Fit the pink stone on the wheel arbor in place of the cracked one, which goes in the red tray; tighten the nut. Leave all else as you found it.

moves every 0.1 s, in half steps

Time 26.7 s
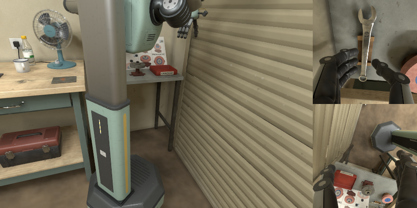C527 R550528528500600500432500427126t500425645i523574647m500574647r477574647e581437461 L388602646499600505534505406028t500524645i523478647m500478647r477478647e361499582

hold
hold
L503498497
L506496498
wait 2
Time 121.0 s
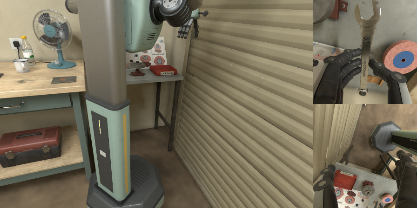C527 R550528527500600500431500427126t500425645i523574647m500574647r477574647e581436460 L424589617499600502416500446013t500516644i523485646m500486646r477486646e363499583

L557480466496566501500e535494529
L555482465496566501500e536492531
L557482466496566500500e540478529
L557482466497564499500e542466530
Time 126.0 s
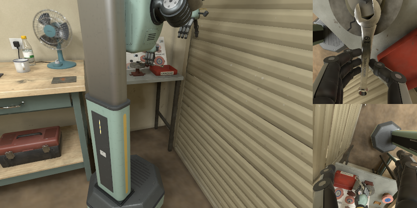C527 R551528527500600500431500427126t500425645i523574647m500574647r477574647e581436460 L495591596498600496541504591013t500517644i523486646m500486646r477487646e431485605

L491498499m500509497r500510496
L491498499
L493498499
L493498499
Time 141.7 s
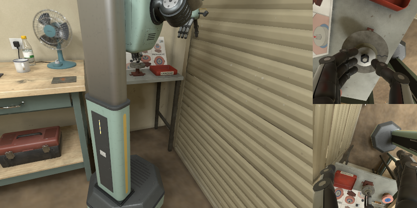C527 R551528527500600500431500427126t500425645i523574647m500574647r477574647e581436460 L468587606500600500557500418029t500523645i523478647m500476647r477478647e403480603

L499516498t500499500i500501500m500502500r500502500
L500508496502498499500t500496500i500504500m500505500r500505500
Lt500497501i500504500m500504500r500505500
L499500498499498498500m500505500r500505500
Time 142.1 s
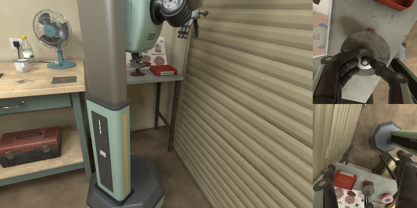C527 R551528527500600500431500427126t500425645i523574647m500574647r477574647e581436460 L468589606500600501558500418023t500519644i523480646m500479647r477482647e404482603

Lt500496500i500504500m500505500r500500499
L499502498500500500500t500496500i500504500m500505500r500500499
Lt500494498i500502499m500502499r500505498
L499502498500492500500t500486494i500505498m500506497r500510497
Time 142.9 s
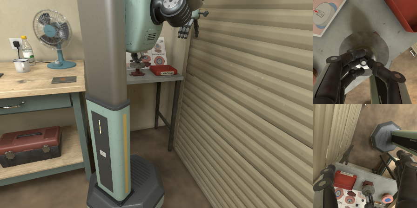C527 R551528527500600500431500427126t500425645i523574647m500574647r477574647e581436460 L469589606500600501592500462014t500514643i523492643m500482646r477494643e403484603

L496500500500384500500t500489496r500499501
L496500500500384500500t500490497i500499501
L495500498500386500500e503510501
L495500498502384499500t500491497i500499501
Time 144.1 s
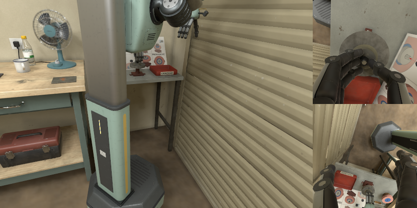C527 R550528527500600500431500427126t500425645i523574647m500574647r477574647e581436460 L468589606499600500450500587015t500515644i523488645m500483646r477490645e400491604

L501500497500384500500t500493498e509490501
L501500497500386500500
L501500497502384499500
L501500497502386499500e500508500
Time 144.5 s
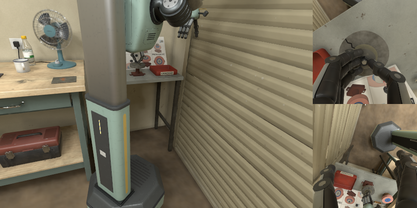C527 R551528527500600500431500427126t500425645i523574647m500574647r477574647e581436460 L468589606500600499400500508015t500515645i523488645m500483646r477490645e400491604

L501500497500384500500e504498500
L502500499500386500500e504494500
L502500499502386499500
L502500499502394499500t500496499m500505499e500502500
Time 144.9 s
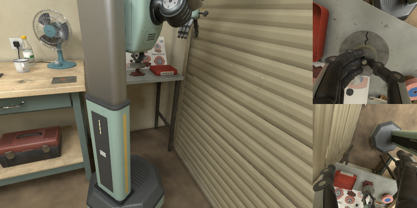C527 R551528527500600500431500427126t500425645i523574647m500574647r477574647e581436460 L468589606500600499422499438015t500515645i523488645m500483646r477490645e400491603

L500502500502432499500t500498500m500502500
Lt500501500m500499500
L500500500500500500500i500499500r500499500
L500500500500512500500i500498500m500499500r500498500
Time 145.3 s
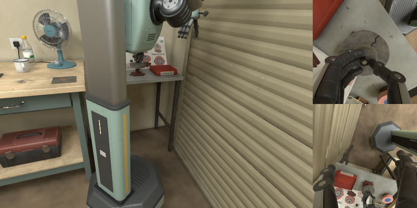C527 R551528527500600500431500427126t500425645i523574647m500574647r477574647e581436460 L468589606501600500453500412017t500517645i523488645m500482647r477490645e400491603

L500500500500550500500t500501500i500498500m500499500r500498500
L500500500500592500500t500503500i500496500m500496500r500496500
L500500500500614500500t500504500i500496500m500494500r500496500
L500500500500616500500t500504499m500494500e512486502
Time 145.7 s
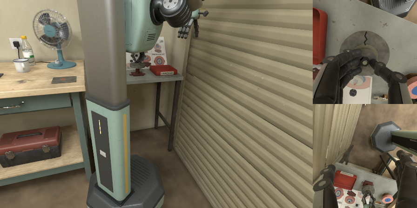C527 R551528527500600500431500427126t500425645i523574647m500574647r477574647e581436460 L468589606500600499412500453023t500520645i523484645m500479646r477487645e400490604

L500500500500616500500t500503499m500495500
L499500498498618501500
L499498496498616501500t500500501e509488501
L499498496497616499500t500499500
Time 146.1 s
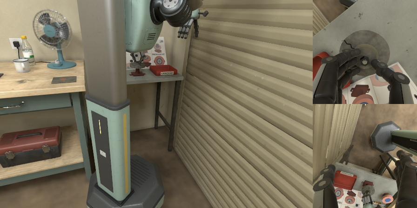C527 R551528527500600500431500427126t500425645i523574647m500574647r477574647e581436460 L468589606499600499407500537029t500522644i523483645m500476646r477485645e402487604

L499498496500614500500t500499500m500499501e511486500
L499498498500616500500t500499500m500501500
L500500500500614500500m500502500
L500500500500614500500e511486500
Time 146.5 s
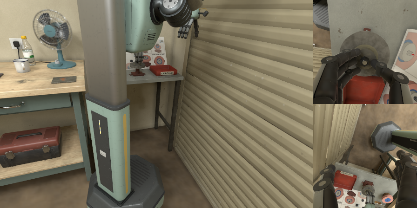C527 R551528527500600500431500427126t500425645i523574647m500574647r477574647e581436460 L468589606499600500459500591028t500521644i523483645m500476646r477485645e403485604

L499498498498616501500
L499498496498614501500m500501501
L501500497499612498500m500501500
L499500498500614500500m500502500e503504501
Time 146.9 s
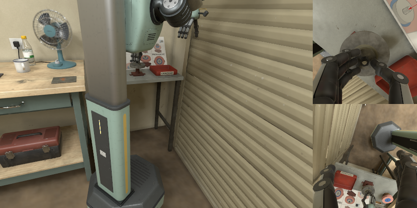C527 R551528527500600500431500427126t500425645i523574647m500574647r477574647e581436460 L469589606500600500553500585026t500521644i523483645m500478646r477485645e404482603

L497500497500614500500
L499500496498614501500
L499500498498616501500m500502500e503506501
L499500498500614500500
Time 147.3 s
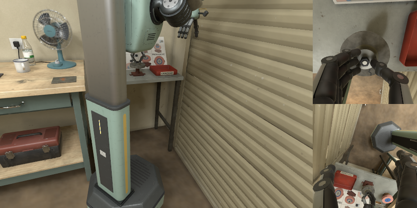C527 R551528527500600500431500427126t500425645i523574647m500574647r477574647e581436460 L468589606500600500599500514024t500521644i523483645m500479646r477485645e403483603

L499500498500614500500
L499500498500616500500
L499498496498614501500t500501501e496508501
L499498496498606501500t500500501i500499501m500501500r500499501
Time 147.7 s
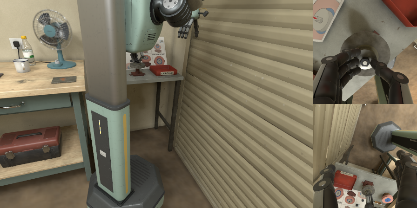C527 R551528527500600500431500427126t500425645i523574647m500574647r477574647e581436460 L468589606500600500575500434023t500521645i523483645m500480646r477485645e403483603

L499500498500566500500t500496500i500502501m500504500r500502501
Lt500495500r500502501
Lt500495500i500504500m500504500
Lt500496499i500501500m500501500
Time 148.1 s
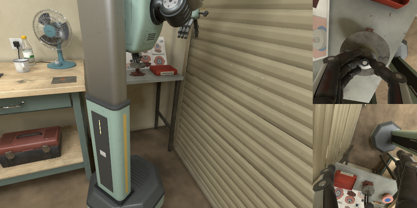C527 R551528527500600500431500427126t500425645i523574647m500574647r477574647e581436460 L469589606501600500553500415018t500518645i523484646m500483646r477486647e403483603

Lt500489495i500505498m500506498r500505498
Lt500482492i500508497m500510496r500509496
L498500501500492500500t500485494i500506498m500509497r500507497
L498498501500452500500t500488495
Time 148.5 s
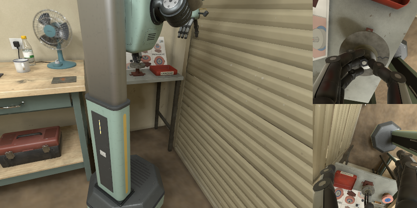C527 R551528527500600500431500427126t500425645i523574647m500574647r477574647e581436460 L469589606501600500555500416014t500515644i523491644m500483646r477493644e403483603

L498498501502406499500r500501500e503510501
L496498501502386499500t500490496i500499500r500499501
L496498500500384500500t500491497
L496498500500382500500i500499501m500508498e503510501
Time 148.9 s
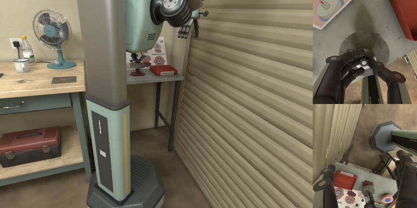C527 R551528527500600500431500427126t500425645i523574647m500574647r477574647e581436460 L469589606501600500597500477015t500515644i523491644m500483646r477493644e402486603

L497498499501382502500t500492497i500499501
L497498497503382501500
L497500497502384499500t500493497i500499500r500499500
L497500497500384500500t500494498m500507498r500498501e503510501
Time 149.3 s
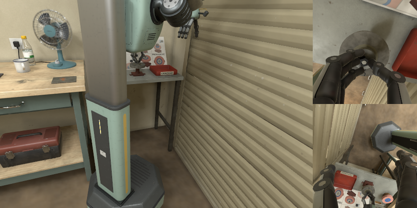C527 R551528527500600500431500427126t500425645i523574647m500574647r477574647e581436460 L469589606500600501579500561015t500515644i523490645m500483647r477493644e401489604

L497498497500384500500
L499498496502384499500t500494498i500499501m500506498
L499500496502384499500e504508500
L499500496500386500500
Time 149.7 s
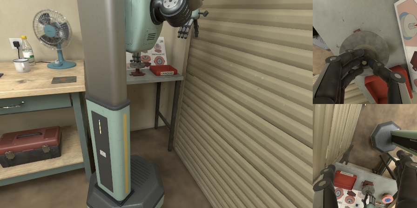C527 R551528527500600500431500427126t500425645i523574647m500574647r477574647e581436460 L468589606500600500504500600015t500516645i523489645m500483647r477492645e401490604

L500498496500386500500t500494498r500499500e509500501
L501498497500384500500e509494501
L501498497500384500500t500495498i500499500
L501500497502386499500
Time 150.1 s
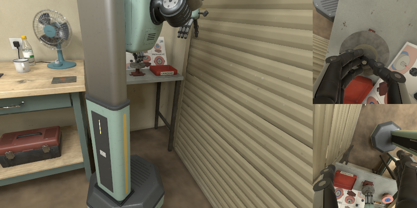C527 R551528527500600500431500427126t500425645i523574647m500574647r477574647e581436460 L468589606500600499434500575015t500516645i523489646m500483647r477491645e401490604

L501500497503384501500e501510502
L501498497501384502500e507492501
L501498497502386499500t500493497i500501499e506488500
L501498497502384499500m500506498r500501500
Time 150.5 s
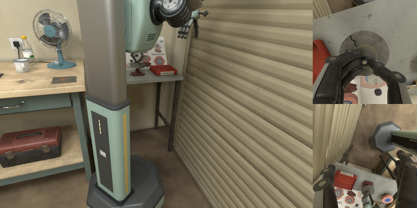C527 R550528527500600500431500427126t500425645i523574647m500574647r477574647e581436460 L468589606500600499400500497015t500516645i523488646m500484646r477491645e401490604

L500498500502386499500t500491497i500502500m500507498r500502500
L500500500502386499500e498508501
L500500500502392499500t500493498i500501500m500506499
L500498500500434500500t500498500m500502500r500499500
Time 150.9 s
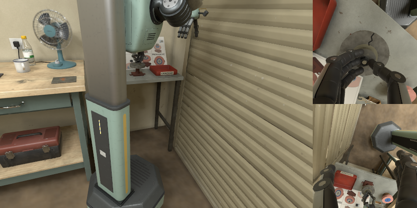C527 R550528527500600500431500427126t500425645i523574647m500574647r477574647e581436460 L468589606501600500437500423015t500516644i523490645m500483646r477492645e399492603

Lt500501500i500499500m500499500
L500500500i500498500r500498500
L499500498500510500500t500501499i500497500r500498500
L499500498500552500500m500499500r500497500
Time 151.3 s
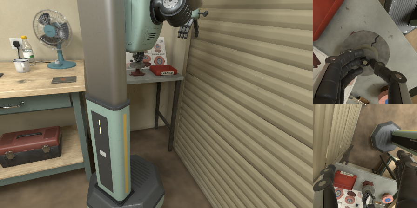C527 R551528527500600500431500427126t500425645i523574647m500574647r477574647e581436460 L468589606501600499450500413018t500518645i523488645m500483647r477491645e399492603

L499498498500592500500t500503500i500496500m500496500r500496500e507492501
L499498498500612500500t500504500i500496500r500496500
L499498498500616500500e509486501
L499498498500616500500m500500499r500498500
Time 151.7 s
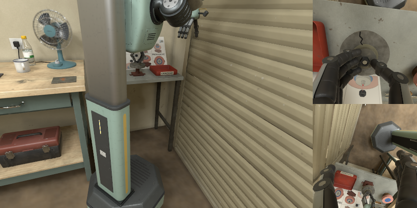C527 R551528527500600500431500427126t500425645i523574647m500574647r477574647e581436460 L468589606500600499404500472025t500521645i523484645m500479647r477487645e400490604

L499498498498616501500t500499500i500498501m500501500r500497501
L499498498498616501500t500499500i500498501r500495501e512486502
L499498498500614500500t500500501i500497501r500495501
L501498497500614500500t500501500
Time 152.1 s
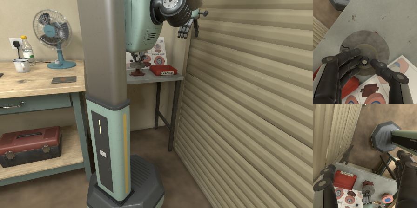C527 R551528527500600500431500427126t500425645i523574647m500574647r477574647e581436460 L468589606500600500417500556024t500521645i523482646m500480647r477482646e402487604

L499500496498614501500i500498500e509488501
L499498498498616501500r500498500
L501498497500616500500i500499500m500499500
L499498498500614500500e511486500
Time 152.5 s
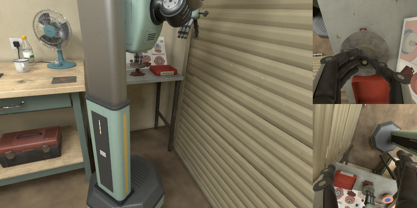C527 R551528527500600500431500427126t500425645i523574647m500574647r477574647e581436460 L468589606499600500479500598025t500522645i523480646m500480647r477480646e403485604

L499498498500614500500
L499498498497614499500
L499498498498616501500e506488500
L499498498500614500500e504496500
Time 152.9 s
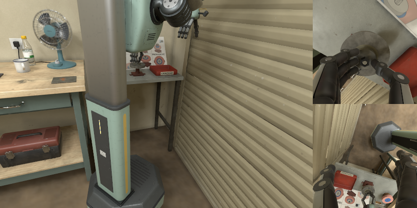C527 R551528527500600500431500427126t500425645i523574647m500574647r477574647e581436460 L468589606499600500561500579026t500522645i523480646m500479647r477479646e404482603

L499498498500614500500
L499500496500614500500
L499498498500616500500
L499498498498614501500e496510501
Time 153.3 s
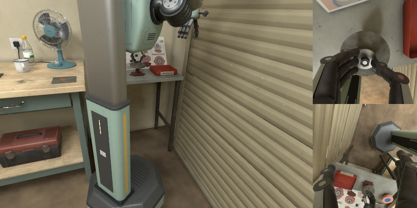C527 R551528527500600500431500427126t500425645i523574647m500574647r477574647e581436460 L468589606500600501600500494026t500522645i523480646m500479647r477479646e404481603

L499498498498616501500
L499500498498616501500
L501498497499606498500t500499500i500501500m500502500r500501500
L499498498499566498500t500496500i500504500m500505500r500504500
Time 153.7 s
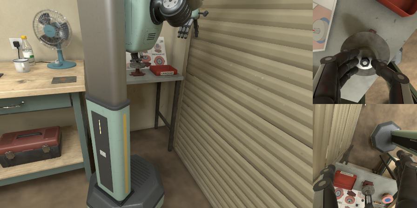C527 R551528527500600500431500427126t500425645i523574647m500574647r477574647e581436460 L469589606501600500561500421025t500522645i523480646m500480647r477479646e403482603

hold
Lt500496500i500504500m500505500r500504500
Lt500496500i500504500m500504500r500504500
Lt500496499i500501500m500502499r500501500
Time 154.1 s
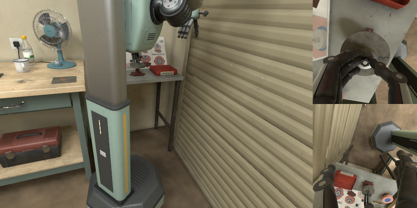C527 R551528527500600500431500427126t500425645i523574647m500574647r477574647e581436460 L468589606501600500553500415017t500519645i523485646m500484647r477484646e403482603

Lt500487494i500505498m500507497r500505498
Lt500479490i500508496m500511495r500509496
Lt500481491i500507497r500507497
L497498499501474502500t500483493i500505499m500512496r500505499
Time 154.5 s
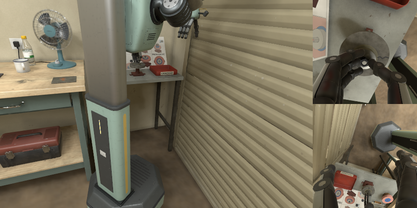C527 R551528527500600500431500427126t500425645i523574647m500574647r477574647e581436460 L469589606501600500553499415014t500515643i523492643m500483646r477491643e403482603

L498496501503428501500t500485494m500514496e503504501
L496496501502394499500
L496498501502384499500t500488495i500499500m500514495r500499500
L496498500500384500500t500489496i500498501m500512496r500498501e501510502
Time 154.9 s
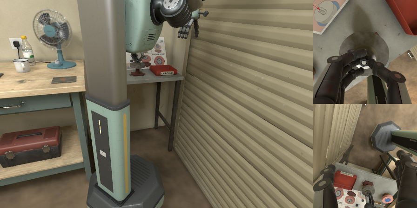C527 R551528527500600500431500427126t500425645i523574647m500574647r477574647e581436460 L469589606500600501594500467014t500515644i523494643m500483647r477493643e402484603

L496498500500382500500t500491497i500497501m500510497r500497501
L497498497500384500500t500492497m500511496
L497498497503382501500t500493497i500498501m500510497r500498501
L497498497503384501500i500498501r500498501e501508502
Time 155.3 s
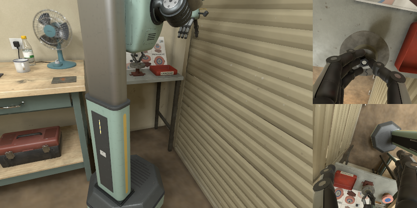C527 R551528527500600500431500427126t500425645i523574647m500574647r477574647e581436460 L469589606500600501585500552015t500516644i523491644m500484647r477491644e402487604

L499498496500384500500t500493497m500509497
L499498496500386500500
L499498496500384500500i500499500m500508497e503510501
L499498498502386499500
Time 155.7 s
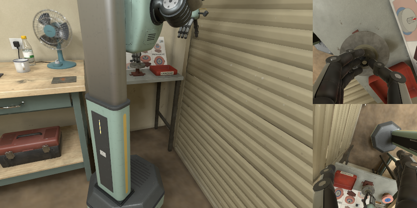C527 R551528527500600500431500427126t500425645i523574647m500574647r477574647e581436460 L468589606499600500515500599015t500516645i523490645m500484647r477489645e401489604

L501498497502384499500
L500498496500386500500t500492497i500501500m500510497e504512500
L501498497500384500500e503500501
L501498497503384501500t500491497r500501500e507490501
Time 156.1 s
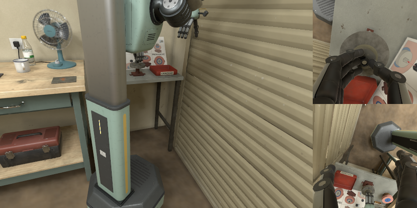C527 R550528527500600500431500427126t500425645i523574647m500574647r477574647e581436460 L468589606500600499443500582015t500516644i523490645m500484647r477489645e400491604

L501498497503384501500
L501498497502384499500e500506500
L501500497502384499500t500492497
L502500499500384500500m500509497e503498501
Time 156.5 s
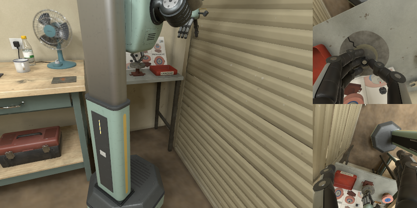C527 R551528527500600500431500427126t500425645i523574647m500574647r477574647e581436460 L468589606500600500400500497015t500516645i523490645m500484647r477490645e400491604

L500500500500386500500t500493497i500499500r500499500e504490500
L500500500502384499500
L500498500503382501500
L500500500501412502500t500496499m500504499e501506502
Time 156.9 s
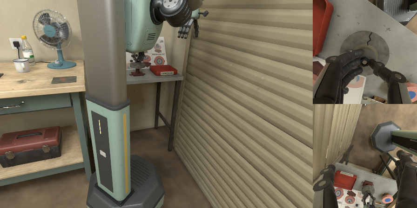C527 R551528527500600500431500427126t500425645i523574647m500574647r477574647e581436460 L468589606500600499438500421015t500516645i523490645m500484647r477489645e400491603

L500500500500460500500t500499500i500501500m500500501r500501500
L499498498502492499500t500501500i500501500m500499500r500501500
L499500498502502499500i500499500m500499500r500499500
L499500498500528500500i500498500m500499499r500498500
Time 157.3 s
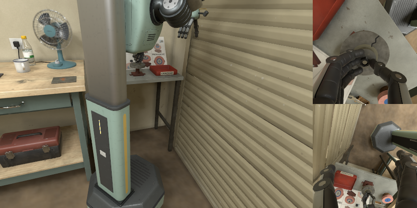C527 R551528527500600500431500427126t500425645i523574647m500574647r477574647e581436460 L469589606501600500452500412018t500518645i523490645m500483647r477490645e400491603

L499500498498572501500t500501500i500497500m500498500r500497500
L499498498498600501500t500504500i500495500m500496500r500495500e505488502
L499498498500610500500t500504499i500496500r500496500
L499498498500612500500t500504499
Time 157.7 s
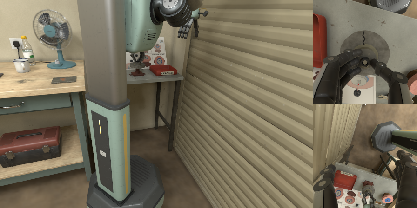C527 R551528527500600500431500427126t500425645i523574647m500574647r477574647e581436460 L469589606500600499408500461024t500521645i523486645m500480647r477485645e401490604

L499498498498608501500t500501500e507484501
L499498498498610501500i500497501r500497501
L499498498500610500500i500496501r500496501
L499498498500610500500i500496501m500501499e509486501
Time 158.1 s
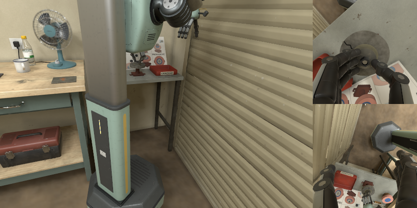C527 R551528527500600500431500427126t500425645i523574647m500574647r477574647e581436460 L468589606499600499409500541026t500522645i523483646m500479647r477483646e402487604

L499498498498612501500i500497501m500501500r500497501
L501498497497612499500
L499500498499610498500
L499498498500608500500e511484500
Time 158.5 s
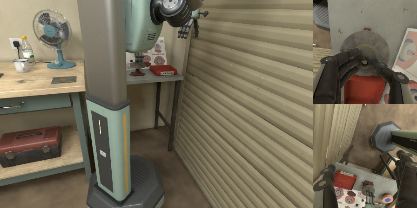C527 R551528527500600500431500427126t500425645i523574647m500574647r477574647e581436460 L468589606500600499469500595025t500522645i523480646m500480647r477480647e402485604

L499498498500610500500
L499498498500610500500
L499498498500610500500
L499498498500612500500e504500500
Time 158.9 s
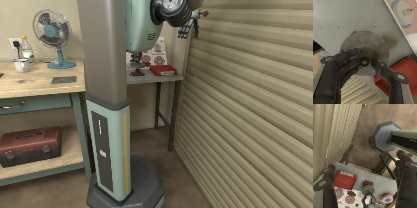C527 R551528527500600500431500427126t500425645i523574647m500574647r477574647e581436460 L468589606499600501550500587025t500522645i523480646m500480647r477480647e404482603

L499498496498612501500
L499498496498610501500
L499498498500610500500
L499498498500584500500t500497500i500503500m500504500r500503500e496514501
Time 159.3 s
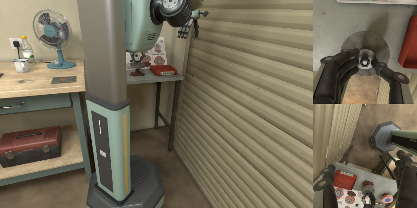C527 R551528527500600500431500427126t500425645i523574647m500574647r477574647e581436460 L468589606500600501598500520025t500522645i523480646m500480647r477480647e404481603

L499498498500538500500t500495500i500505500m500506500r500505500
Lm500506500r500505500
L499498498t500495500i500504500r500504500
Lt500497498i500501499m500503498r500501499
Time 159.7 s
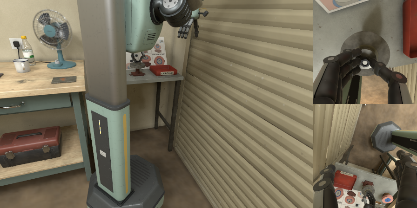C527 R551528527500600500431500427126t500425645i523574647m500574647r477574647e581436460 L468589606500600501600500504017t500518645i523485646m500484648r477485647e403483603

Lt500489495i500504498m500507497r500504498
Lt500484493i500507497m500510496r500507497
hold
L499498496500492500500t500485493m500512495r500505498
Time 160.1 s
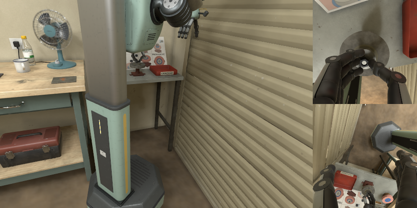C527 R551528527500600500431500427126t500425645i523574647m500574647r477574647e581436460 L469589606500600501600500504015t500515644i523491644m500483647r477491644e403483603

L497498497500452500500t500485494i500503499m500514495r500503499
L497496497500410500500t500487495i500502500r500502500
L497496497502392499500t500488495i500501500m500514495
L497498497502388499500t500489496i500499501m500513496r500499501e498508501
